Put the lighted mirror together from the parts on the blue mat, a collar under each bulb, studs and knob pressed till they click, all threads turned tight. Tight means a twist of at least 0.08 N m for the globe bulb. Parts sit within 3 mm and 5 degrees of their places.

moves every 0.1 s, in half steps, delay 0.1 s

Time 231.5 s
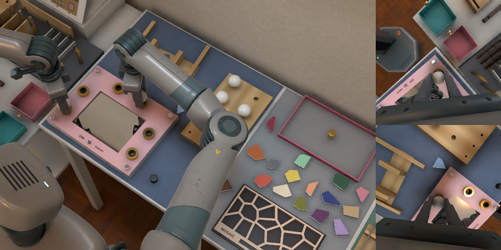C562 R460850456501600500477500403037e517792394 L403850450500600500470500596036e321759453

R500498497500466500500 L503498497500472500500
R500498497501412501500 L503498497500426500500e501500501
R500498497500380500500 L501498499500396500500
R500498497500370500500e503478503 L501498499500388500500
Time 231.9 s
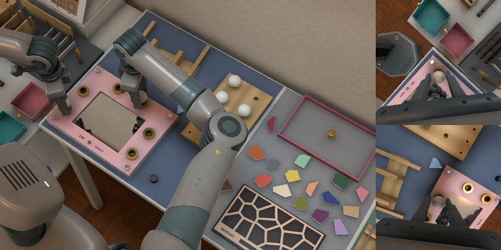C562 R460850456501600500483500402048e517792394 L403850450500600500466500594047e322759453

R500498497500368500500 L500498497500386500500e500500500
R501496499500368500500 L500498497500386500500
R501498496500368500500 L500498497500386500500
R501496499500368500500 L500498497500388500500e500498500
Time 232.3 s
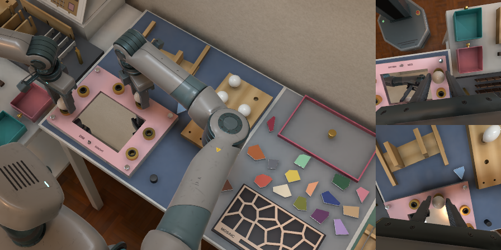C562 R460850456500600500560500420048e518789394 L403850451500600499413501549047e321759453

R501498499500368500500 L501498499500388500500
R501498499500368500500 L501496499501386501500
R500498497500368500500e499490501 L500498497501386501500
R500498497500368500500 L500498497500386500500
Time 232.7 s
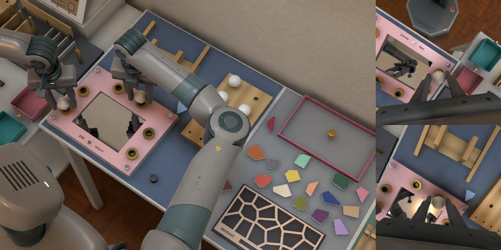C562 R460850456500600500599500490048e519787394 L403850451501600500402500481047e321759453

R500498497500368500500 L500498497500388500500
R501498496500368500500e497488503 L500498497500386500500e504500501
R501498496500368500500 L501498499500386500500
R503496497500368500500 L503498497500386500500
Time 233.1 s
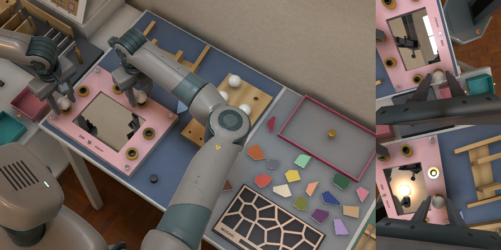C562 R460850456499600500575500566048e519785394 L403850451500600500438500422047e321760453

R500498497500368500500 L501498496500388500500e506500503
R500498497500368500500 L500498497500388500500
R500498497501368501500 L500498497500388500500
R500498497501368501500e499492501 L500498497500386500500e501500501
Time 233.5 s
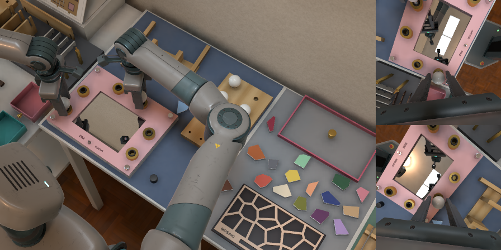C562 R460850455500600499503501600048e519784394 L403850451500600500503500400047e321760453

R500498497501368501500 L500498497500386500500
R501498499500374500500 L500496497500392500500
R501498499500412500500 L500496497500426500500
hold
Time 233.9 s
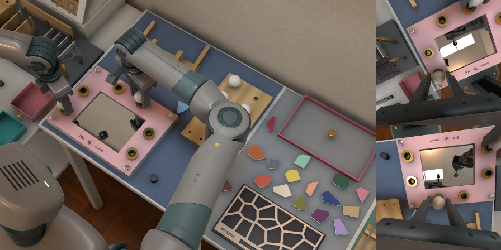C562 R460850455500600499429500570048e519782394 L403850451500600500567500426047e321760453

L501498499500490500500
hold
hold
R500498497501546499485 L500498497500540500486e507496501
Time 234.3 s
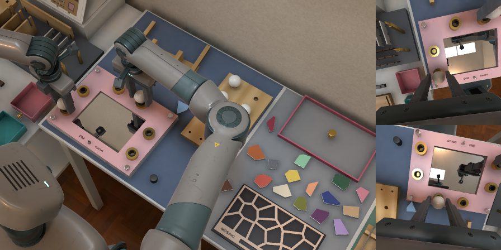C562 R460850456500600499417500556048e519782394 L403850451500600500578500438047e321760453

R500498497501592499500 L500500497500580500500
R500498497500624500500e496506502 L500498497500606500500
R500498497500630500500 L500498497501612501500
R500498497500632500500 L500498497501612501500
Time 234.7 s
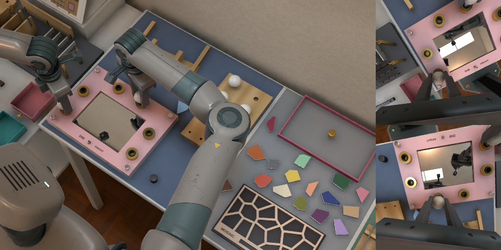C562 R460850456500600500449500586037e519783394 L403850451500600500549500413036e321760453

R500498497500632500500e497506500 L500500497500614500500e507498501
R500498497500632500500 L500500497500614500500
R500498497500632500500 L501500499500614500500
R500498497500632500500 L501500499500612500500
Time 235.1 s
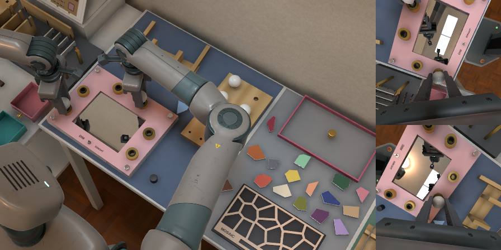C562 R460850455500600500528500596037e519784394 L403850450500600500481500402036e321759453

R500498497500632500500e497510500 L501500499501612499500e500500500
R500498497500632500500 L501500499501614499500
R500498497500632500500 L501500499501614499500
R500498497500632500500 L501500499500614500500
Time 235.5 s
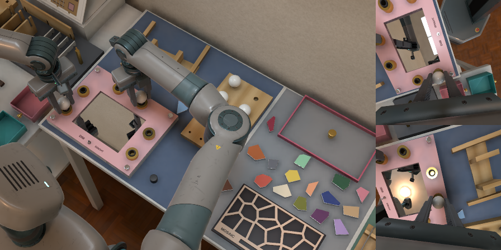C562 R460850455500600500590500544037e519786394 L403850450500600500422500438036e321759453

R500498497500632500500e496510502 L501500499501614499500e504498501
R501498499500634500500 L501500499501614499500
R501498499500634500500 L501500499501612499500
R501498499500632500500 L501500499501612499500
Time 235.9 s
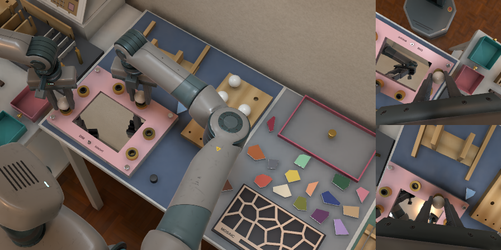C562 R460850455500600500589500455037e519789394 L403850450500600500401500513036e321759453

R501498499500632500500e494510500 L501500499501614499500e503500500
R501498499500632500500 L501500499501614499500
R501498499500632500500 L501500499500614500500
R501498499500632500500 L501500499500614500500e501500501
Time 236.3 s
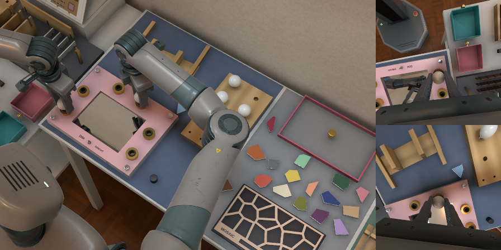C562 R460850456500600500537500407037e518790394 L403850450500600500427500568036e321759453

R500498497500626500500 L501500499500606500500
R500498497500588500500 L503500497500574500500
R501498496500536500511 L503500497500530500510
R501498496500466500500e497492503 L503500497500472500500
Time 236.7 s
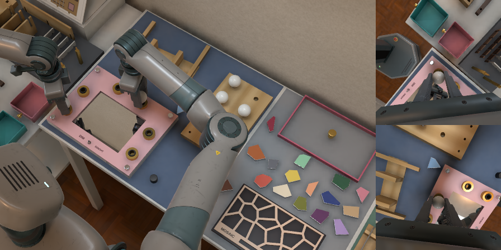C562 R460850456500600500464500407037e517794394 L403850450500600500481500598036e321759453

R501498499500412500500 L503500497500424500500
R501498499500380500500 L501498499500396500500
R500498497500370500500e503482503 L500498497500388500500e497500500
R500496497500368500500 L500496497500388500500
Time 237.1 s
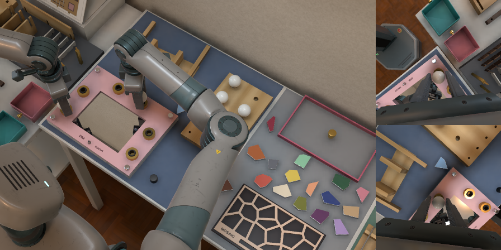C562 R460850456500600500502500400048e518792394 L403851450500600499450500587046e322760453

R500496497500368500500 L501496499500388500500
R501498496500368500500 L501496499500386500500e497500500
R500498497500368500500 L501498499500386500500
R501498499500368500500e501482501 L500498497501386501500
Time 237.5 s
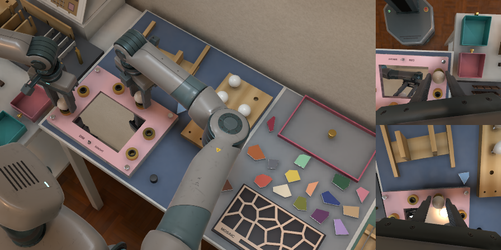C562 R460850455500600500575500434048e519789394 L403851450500600499406501534046e321760453

R500498497500368500500 L500498497501388501500
R500498497500368500500 L500498497500388500500e504498501
R500498497500368500500 L500498497500386500500
R500498497500368500500 L500498497500386500500
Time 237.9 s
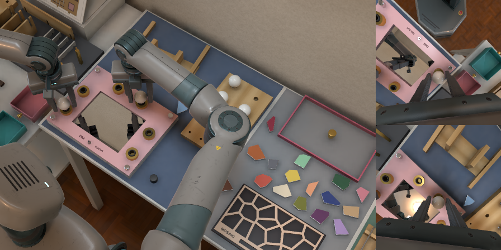C562 R460850456500600500600500510048e519786394 L403851451500600500407500464046e321760453

R500498497500368500500 L500498497500386500500
R500498497500368500500 L501498499500386500500e501500501
R501496499500368500500 L501498499500386500500
R503498497500366500500e499488501 L500498497501388501500
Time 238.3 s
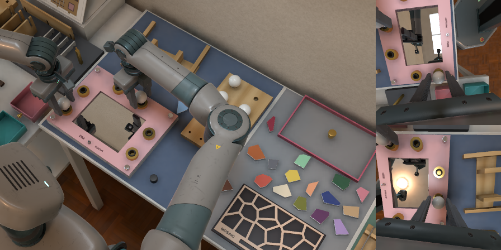C562 R460850456500600500560500580048e519785394 L403851451501600500453500412046e321760453

R501498496500366500500 L500496497501388501500
R500498497501368501500 L500498497500388500500e509500502
R500498497501368501500 L501498499500386500500
R501498499500368500500 L501498499500386500500
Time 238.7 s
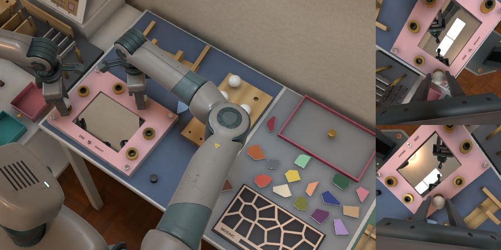C562 R460850455500600499482501598048e519783394 L403850451500600501521501402046e321760453

R503498497500376500500 L500498497500392500500
R500498497500414500500 L500498497500426500500e504500501
R500498497500464500485e496494502 L500498497500470500486
R500498497500532500500 L503498497500530500500
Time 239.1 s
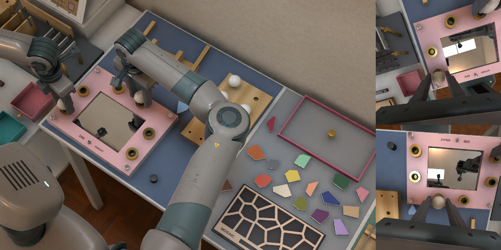C562 R460850455500600499419501558048e519782394 L403851451499600500577501436046e322760453

R501496499500588500500 L500498497500576500500
R501498499501620499500 L500498497500602500500
R501498499501630499500e500504500 L500498497500612500500
R501498499501632499500 L500498497500614500500e499500499
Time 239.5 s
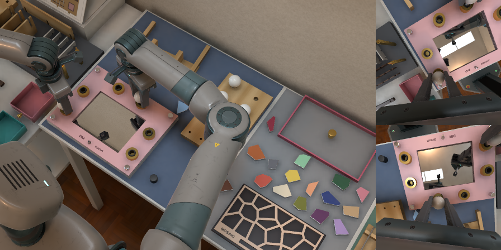C562 R460850455500600499449501586037e519783394 L403851451500600500549501413036e322760453

R501498499500634500500 L500498497500614500500
R501498499500632500500 L501498499500612500500
R500498497500632500500 L501498499500612500500e504498501
R500498497500632500500 L501498499500614500500
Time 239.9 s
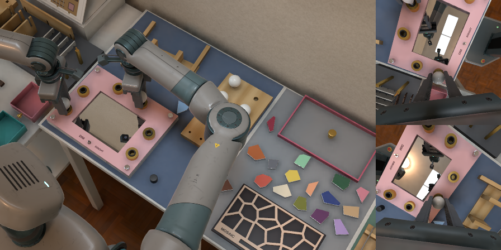C562 R460850456500600499538501593037e519784394 L403851450500600501472501404036e321760453

R500498497500632500500 L501498499500614500500
R500498497500632500500 L501498499500614500500e504498501
R500498497500632500500 L501498499500614500500
R501498496500632500500 L501496499500614500500
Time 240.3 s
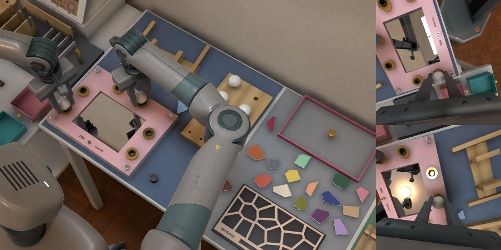C562 R460851456500600500590500544037e519786394 L403851450500600500422501438036e321760453

R501498496500632500500e497510500 L501496499500612500500
R500498497500634500500 L501496499500612500500
R500498497500634500500 L501496499500612500500e501496501
R500498497500632500500 L501496499501614499500
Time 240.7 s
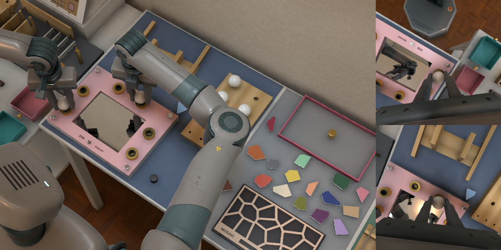C562 R460851456500600500593500464037e519788394 L403851450500600500400501504036e321760453

R500498497500632500500 L501496499501614499500
R500498497500632500500e493512502 L501496499501614499500e504496501
R500498497500630500500 L501496499500612500500
R500498497500614500500 L503498497500600500500
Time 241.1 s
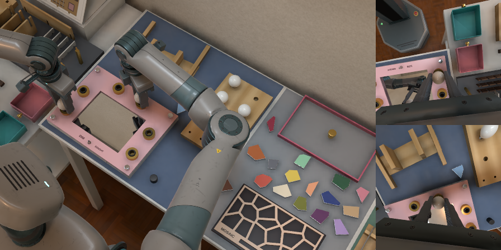C562 R460851456500600500537500407037e518791394 L403851451501600499426501567037e321760453

R500498497500596500500 L501498496500584500500
R501498499500578500500 L501498496500566500500
R501498499500562500500 L501498496500554500500
R503498497500540500500 L501498496500534500500
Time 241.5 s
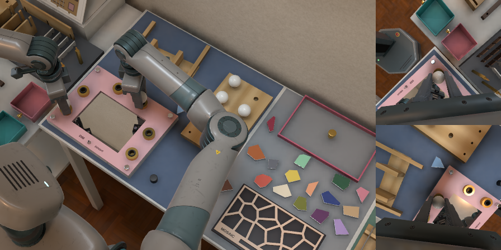C562 R460851456500600500471500404038e517794394 L403851451500600499475501597037e321760453

L501498496500518500500
Le504494501
hold
hold
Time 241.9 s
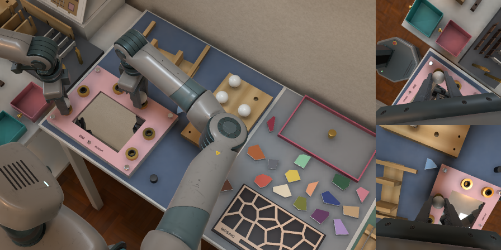C562 R460851456500600500460500408037e517794393 L403851451500600499486501599036e322760453

hold
R500498497500502500516 L503498497500500500516
Re499494501
hold
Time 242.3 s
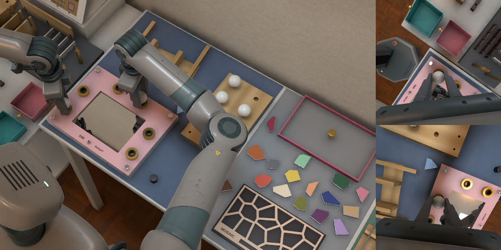C562 R460851456500600500460500408051e517794393 L403851451500600499486501599041e322759453

L500498497
R504498496 L500492497500496500500
R525496484500490500500 L500460497500468500500
R551492473500478500500 L507428498500436500500
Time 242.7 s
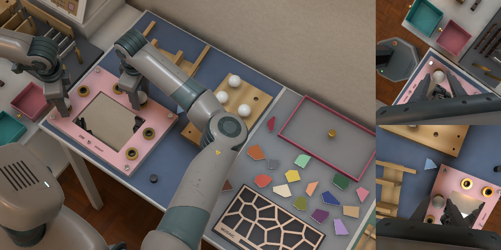C562 R460851455500600500459500409053e517793394 L403851450500600499485501599052e322759453

R576488460500468500500 L535418499500406500500e526456504
R588486453500464500500 L568432502500388500500e565450520
R595486451500460500500 L601460504501382501500e607454537
R595486451500460500500 L619484505501380501500e630464541
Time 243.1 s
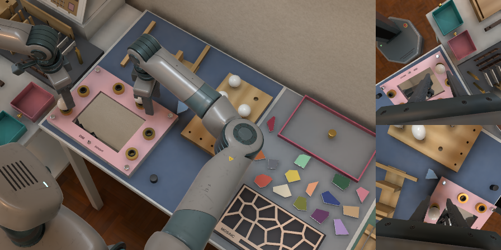C562 R471849450501600500475500403053e529793388 L408838451501600499439501579052e325752453

R594486452500460500500 L628498504500382500500e639468536
R592486451500460500500 L631502504500384500500e640472529
R592484451500460500500 L629502506501386499500e640478521
R594484450500460500500 L631504504501386499500e638484514
